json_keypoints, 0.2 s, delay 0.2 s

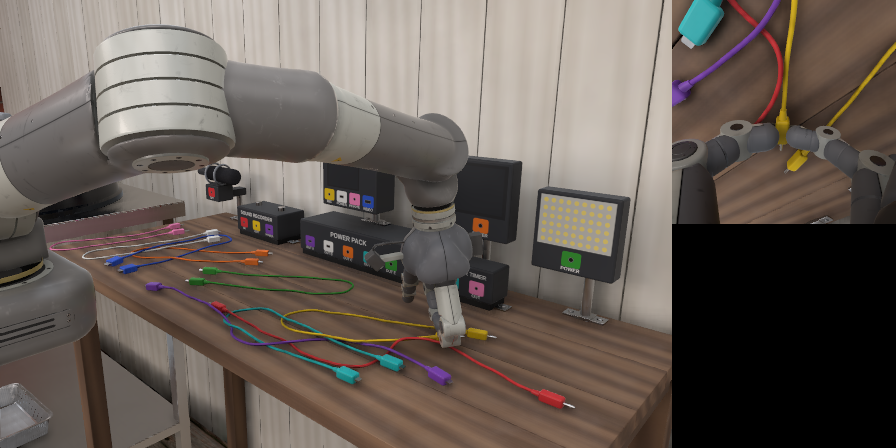R 549 -365 20, 15 -4 -99, 67 74 7, 6, tips 0 -17 158, 30 120 161, 0 12 160, -30 119 162. Base. Camera -116 -783 392, 70 67 -25, 69 -72 0
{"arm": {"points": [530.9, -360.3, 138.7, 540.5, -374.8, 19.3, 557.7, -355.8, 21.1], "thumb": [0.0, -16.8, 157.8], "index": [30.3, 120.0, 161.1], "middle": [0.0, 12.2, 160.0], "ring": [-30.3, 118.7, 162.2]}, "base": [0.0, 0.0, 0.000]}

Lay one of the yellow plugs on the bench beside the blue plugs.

{"arm": {"points": [530.7, -360.3, 164.8, 542.1, -372.6, 45.5, 555.6, -357.9, 47.0], "thumb": [0.0, -11.3, 155.4], "index": [30.3, 117.0, 163.6], "middle": [0.0, 3.6, 155.6], "ring": [-30.3, 118.5, 162.5]}}
